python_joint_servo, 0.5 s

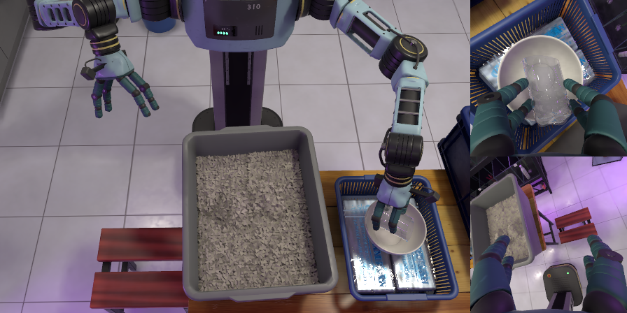R joints 102 79 -64 124 -83 90 -24, 443 -270 1131, 53 17 -83, -22 -92 -33, 112, tips 19 -66 131, 19 66 131, -19 66 131, -19 -66 131. L joints 85 44 -74 65 -111 84 -15, 650 357 954, 32 11 -94, 79 -57 20, 51, tips 19 29 131, 19 -37 131, -19 -30 131, -19 39 131. Torso joints 642. Camera 1027 -25 1921, -50 1 -87, 1 100 0
right.servo_j([1.777, 1.373, -1.121, 2.170, -1.455, 1.567, -0.412])
right.gripper.move(0.112)
right.move_thumb(0.019, -0.066, 0.131)
right.move_index(0.019, 0.066, 0.131)
right.move_middle(-0.019, 0.066, 0.131)
right.move_ring(-0.019, -0.066, 0.131)
left.servo_j([1.475, 0.776, -1.294, 1.142, -1.934, 1.459, -0.258])
left.gripper.move(0.051)
left.move_thumb(0.019, 0.029, 0.131)
left.move_index(0.019, -0.037, 0.131)
left.move_middle(-0.019, -0.030, 0.131)
left.move_ring(-0.019, 0.039, 0.131)
torso.move(0.642)

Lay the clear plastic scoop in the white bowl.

right.gripper.move(0.111)
right.move_middle(-0.019, 0.065, 0.131)
right.move_ring(-0.019, -0.065, 0.131)
left.servo_j([1.455, 0.781, -1.298, 1.149, -1.937, 1.438, -0.251])
left.gripper.move(0.067)
left.move_thumb(0.019, 0.039, 0.131)
left.move_index(0.019, -0.042, 0.131)
left.move_middle(-0.019, -0.040, 0.131)
left.move_ring(-0.019, 0.045, 0.131)
